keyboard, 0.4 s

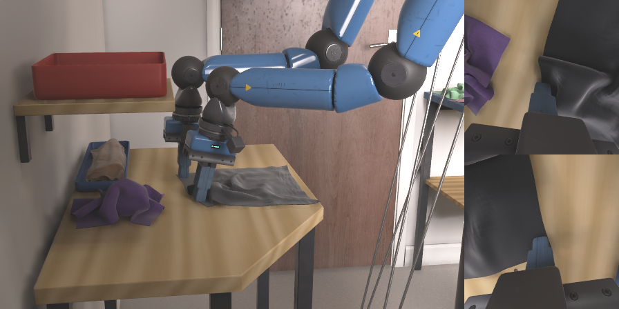R -111 388 1266, -7 100 -1, -97 -7 -22, 0. L -66 386 1105, -23 97 -3, 92 23 31, 0. Base. Camera 402, 0 27 96, 100 0 0

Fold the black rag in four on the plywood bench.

R> a4 w16 e4 z4 L> a17 s9 k2 e9 j1 z4
